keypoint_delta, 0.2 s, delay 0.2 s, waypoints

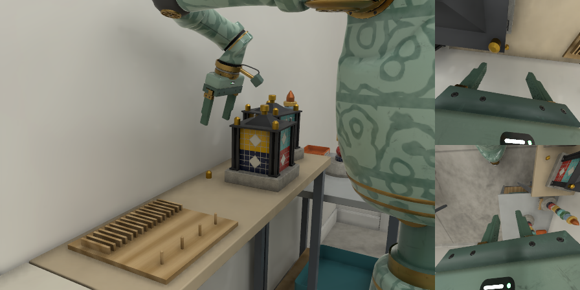R 499 7 1184, -1 100 1, -94 -1 33, 34. L -4 200 1075, -22 96 17, -61 0 -80, 85. Base. Camera 379, 0 25 97, 100 0 0

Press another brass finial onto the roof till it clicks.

R500501502501499497501500497 L455618503510505496530503492 B500500500
